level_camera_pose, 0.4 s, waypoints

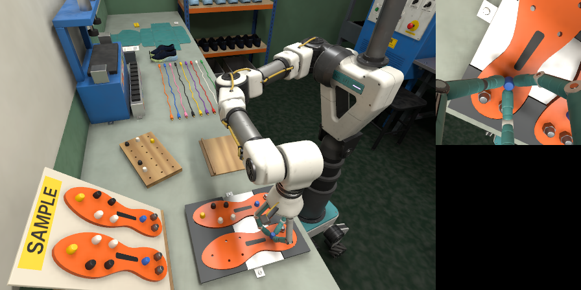R 166 642 337, 0 100 -1, -27 1 96, 11, tips 0 -12 199, 11 7 199, -10 5 199. Base. Camera 1529, 1 67 74, 100 -2 0
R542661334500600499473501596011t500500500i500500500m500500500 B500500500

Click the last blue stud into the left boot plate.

R542663334500600499473501596000t500507498i490494496m510495496
